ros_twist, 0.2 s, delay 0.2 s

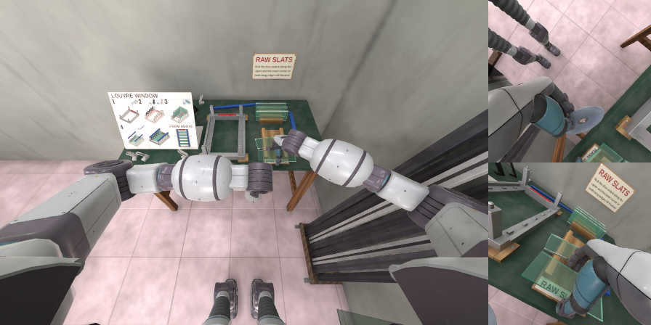R 664 -175 34, 0 0 -100, 100 0 0, 82, tips 21 6 153, 34 108 155, 9 109 155. L 479 -58 78, 78 -25 -58, 55 -18 82, 0, tips 21 -48 152, 32 -66 154, 9 -66 154. Base. Head 0 54. Camera 118 0 726, 58 0 -81, 0 -100 0

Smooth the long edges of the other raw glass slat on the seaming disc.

right_twist: {linear: {x: 0.000, y: 0.000, z: 0.071}, angular: {x: 0.00, y: 0.00, z: 0.06}}
right_gripper: {position: 0.090}
right_thumb: {thumb_x: 0.000, thumb_y: 0.006, thumb_z: 0.000}
right_index: {index_x: 0.000, index_y: 0.000, index_z: 0.000}
right_middle: {middle_x: 0.000, middle_y: 0.000, middle_z: 0.000}
left_twist: {linear: {x: 0.000, y: 0.000, z: 0.000}, angular: {x: 0.00, y: 0.00, z: 0.00}}
left_gripper: {position: 0.000}
left_thumb: {thumb_x: 0.000, thumb_y: 0.000, thumb_z: 0.000}
left_index: {index_x: 0.000, index_y: 0.000, index_z: 0.000}
left_middle: {middle_x: 0.000, middle_y: 0.000, middle_z: 0.000}
cmd_vel: {linear: {x: 0.000, y: 0.000}, angular: {z: 0.00}}
head: {pan: 0.00, tilt: 0.00}
